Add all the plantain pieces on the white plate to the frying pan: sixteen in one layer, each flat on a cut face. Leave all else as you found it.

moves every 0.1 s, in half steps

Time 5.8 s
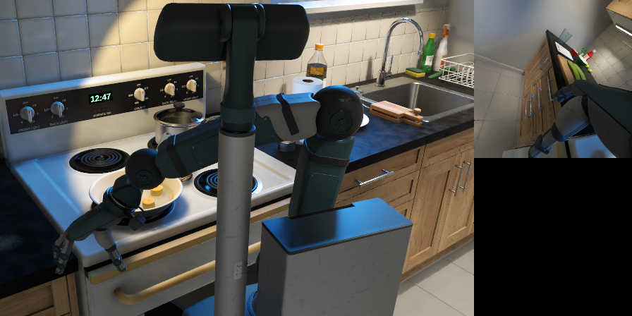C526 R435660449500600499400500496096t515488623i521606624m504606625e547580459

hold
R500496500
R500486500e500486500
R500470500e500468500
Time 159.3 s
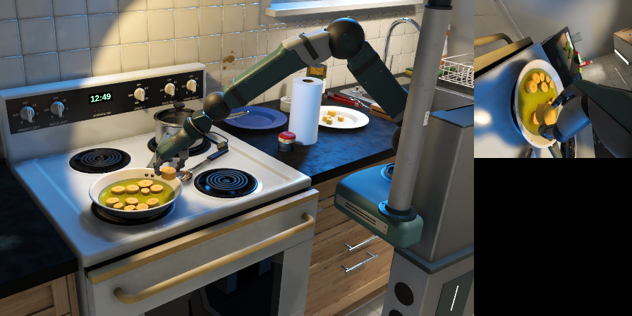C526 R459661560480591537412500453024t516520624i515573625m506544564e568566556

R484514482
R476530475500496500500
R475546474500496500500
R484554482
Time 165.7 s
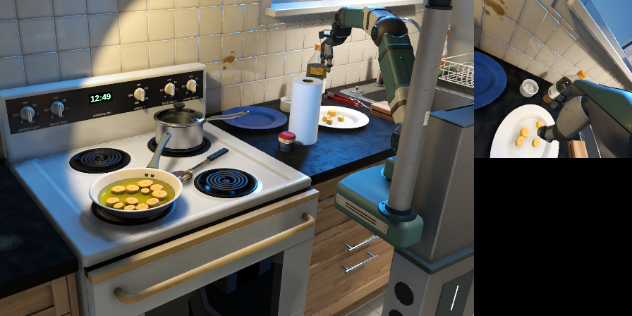C526 R595629733502600500484500599029t515517624i515577625m506543574e614572617

R557576562501512501500
R553582558500510500500
R551582556500508500500
R547580549501508499500
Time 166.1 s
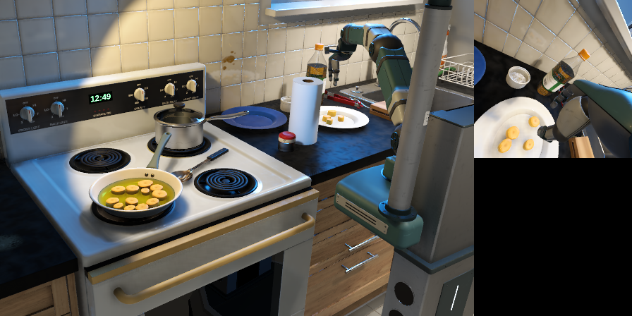C526 R606646746501600499491501600029t515517624i515577625m506543574e618587628

R541572544503506500500
R532558536503504500500
R526544527500504500500
R519530521
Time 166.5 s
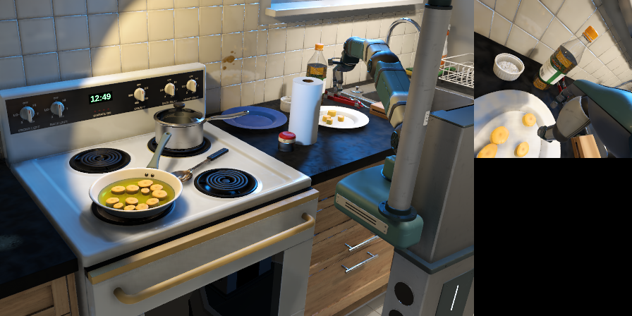C526 R612658753501600499495501600029t515517624i515577625m506543574e620601635

R513518512500502500500
R506508505
hold
hold
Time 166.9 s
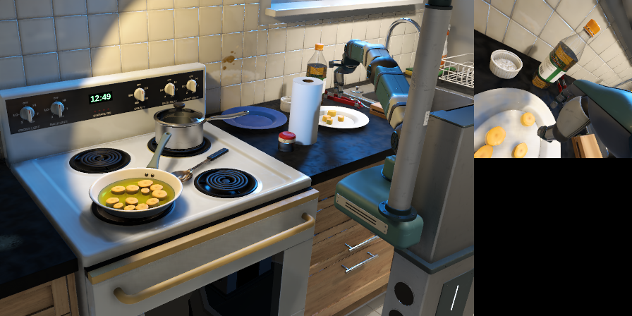C526 R613659754501600499495501600029t515517624i515577625m506543574e621606637

hold
hold
R494508503
R489520506503498500500
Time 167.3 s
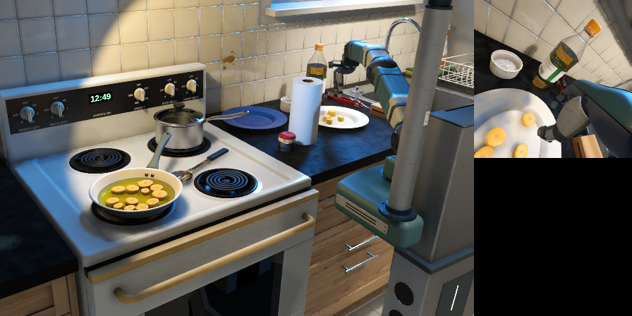C526 R613660754501600500495500600029t515517624i515577625m506543574e621607637

R488542508
R486556506
R490564505
R494560503
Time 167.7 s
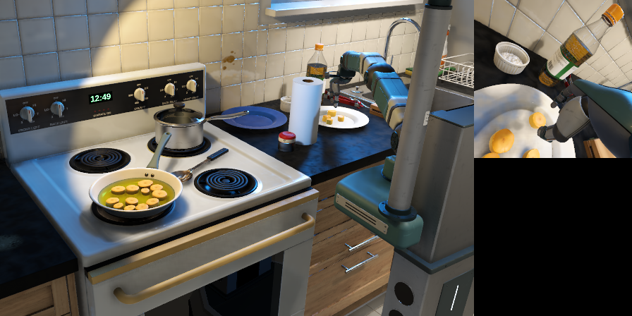C526 R611672755501600501494500600029t515517624i515577625m506543574e620611638

R499550501500500500500
R499540499
R499526501
R500518500
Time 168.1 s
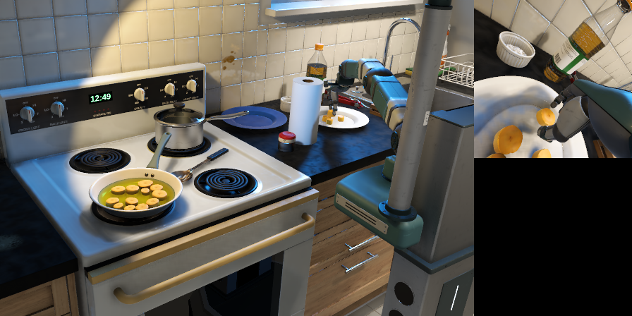C526 R610680756501600500494500600029t515517624i515577625m506543574e619615639

hold
R500502500
hold
Rt500505500i500496500
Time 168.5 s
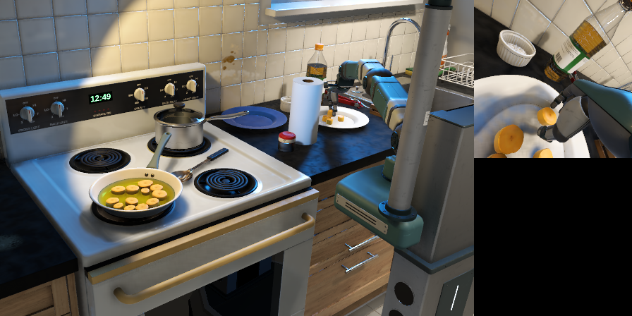C526 R610680756501600501494499600028t515517624i515576625m506543574e619616639

hold
Rt500505500i500496500
Rt500504500i500496500
Rt500504500
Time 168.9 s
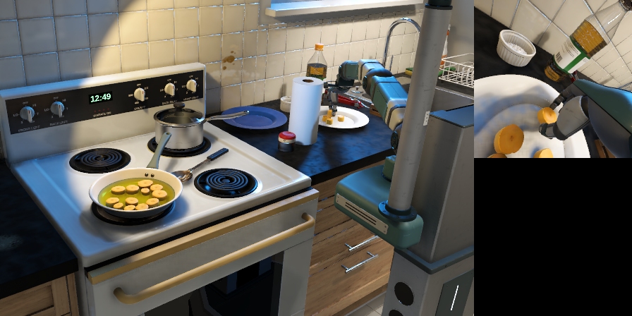C526 R610680756501600500494500600020t515523625i515571625m506543574e619616639

Rt500504500i500496500
Rt500505500i500496500
Rt500502499i500499500
Rt500505499i500496499m500500498
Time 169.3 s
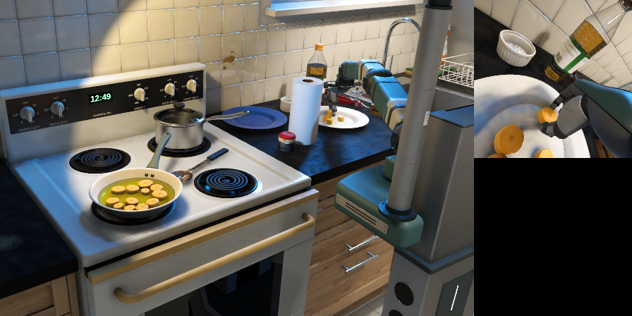C526 R610680756501600500494500600017t515524625i515571625m506543574e619616639

Rt500506499i500494499m500500497
Rt500507499m500500497
Ri501493499m500500497
Rm500500497
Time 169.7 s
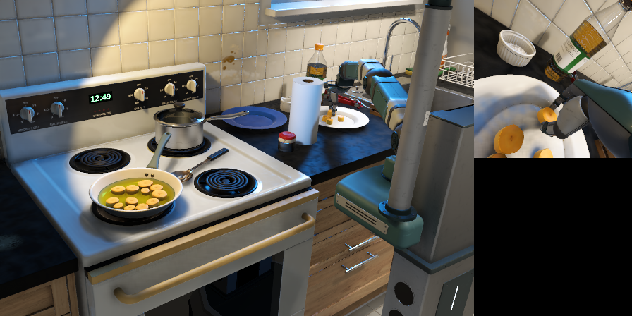C526 R610680756501600500494500600016t515525625i515570625m506543570e619616639

Rm500500497
Rm500500497
R500494500
R500482500m500500497
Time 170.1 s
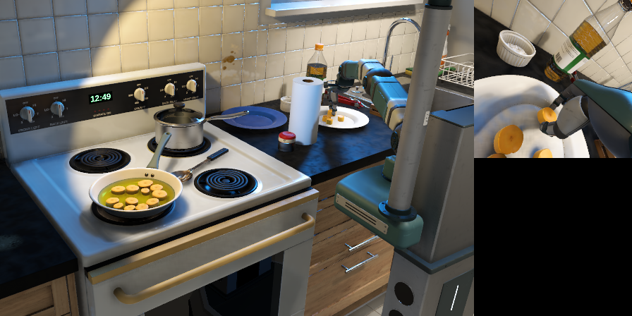C526 R610680756501600500494500600016t515525625i515570625m506543567e619616639

R496464496500498500500
R486446492
R468432487500496500500
R444426484500492500500
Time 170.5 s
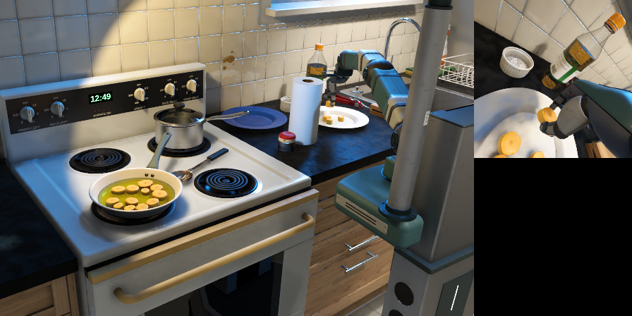C526 R606668754501600501492499600016t515525625i515570625m506543565e618609637

R426428480500488500500
R414434478500486500500
R409440475500486500500
R404446471499486501500
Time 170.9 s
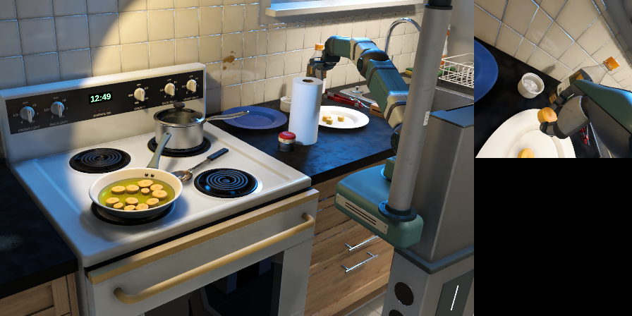C526 R588654749501600501482499598016t515525625i515570625m506543565e611600634

R403450467499486501500
R401456462500484500500
R404460454500484500500
R406464445500484500500
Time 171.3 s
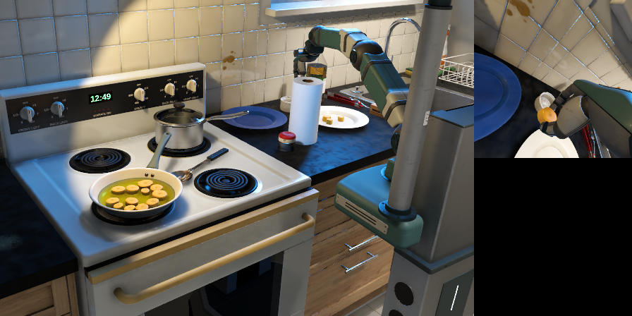C526 R568645740501600501471499596016t515525625i515570625m506543565e604592629

R409468437500486500500
R413474429499486501500
R418480424500484500500
R424484418499484499500
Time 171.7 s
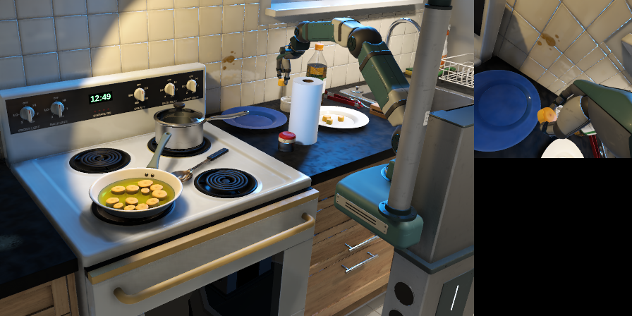C526 R550640725501600502460499592016t515525625i515570625m506543565e598581619

R428486413499484499500
R429490409499484501500
R433494405499484501500
R436498405499484501500
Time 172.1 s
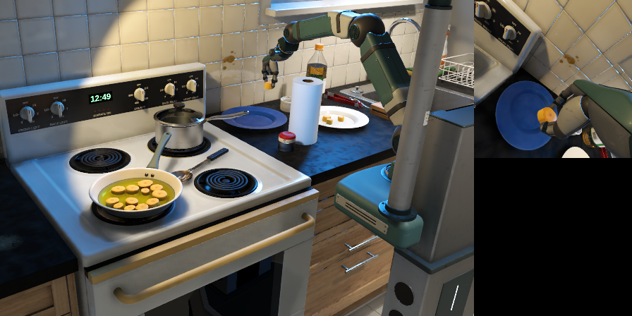C526 R536638706501600501450499587016t515525625i515570625m506543565e595570608

R437500403499484499500
R437500403499482499500
R437500403500482500500
R437502403499482501500
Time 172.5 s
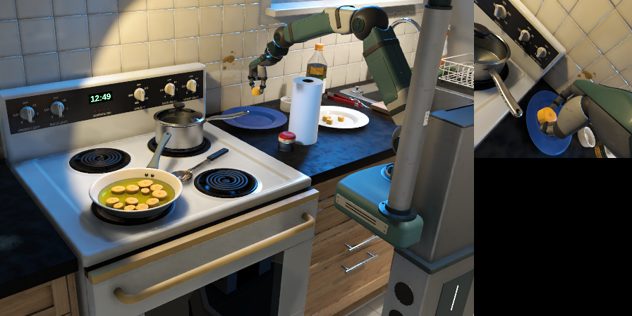C526 R523639686501600502439499579016t515525625i515570625m506543565e594563597

R437504403497482500500
R436506405499482499500
R434504403500480500500
R436506402500480500500
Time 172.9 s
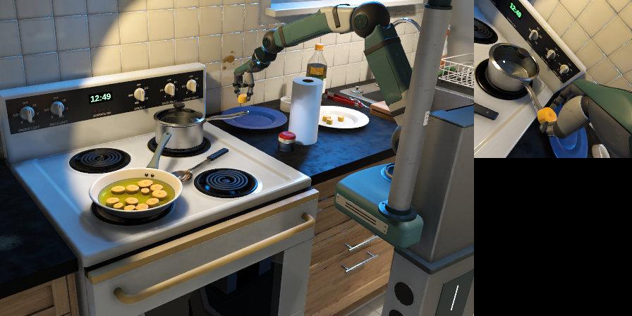C526 R510640666501600502429499570016t515525625i515570625m506543565e592559589

R437506403499480501500
R436506402499480501500
R436506402499480499500
R434508403499480499500
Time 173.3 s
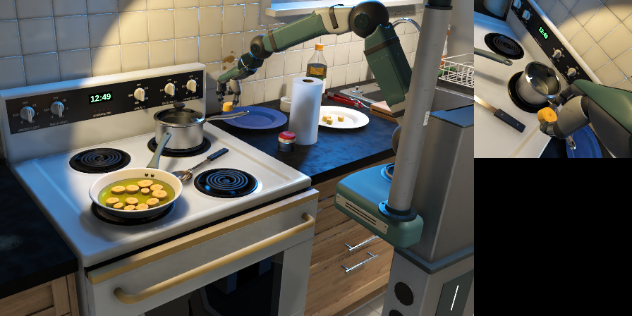C526 R497641646501600501419500559016t515525625i515570625m506543565e589558582

R436510405500480500500
R434510403500480500500
R434508403500480500500
R434508403499480501500
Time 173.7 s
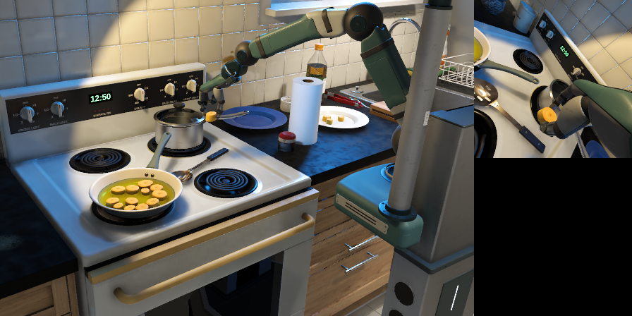C526 R484643627501600501411500546016t515525625i515570625m506543565e584559577

R434510403499480501500
R434512403500480500500
R436512405500480500500
R436514405500480500500
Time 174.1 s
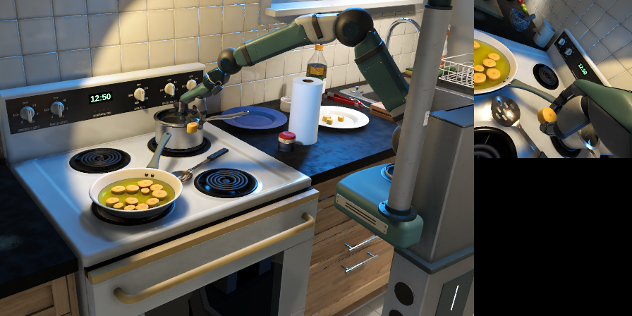C526 R471646607501600502405500532016t515525625i515570625m506543565e577561573

R436514405499482501500
R436516405499482501500
R436518405499482501500
R436520405499482501500
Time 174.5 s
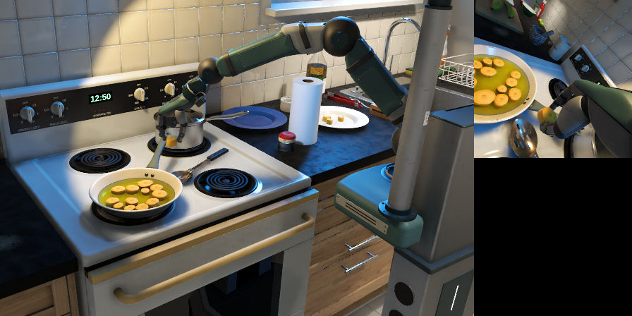C526 R457649588500600501402500519016t515525625i515570625m506543565e568567568

R436522407499484501500
R436524407500484500500
R440524412500484500500
R445524418499486501500
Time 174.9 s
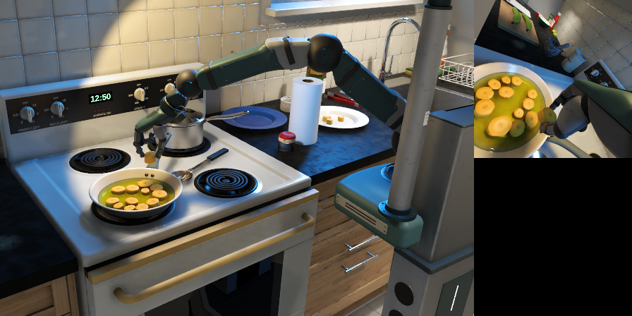C526 R444654569501600502400501508016t515525625i515570625m506543565e558576562

R454522432499490501500
R463520446499492501500
R473518461500494503500
R485512475500496503500
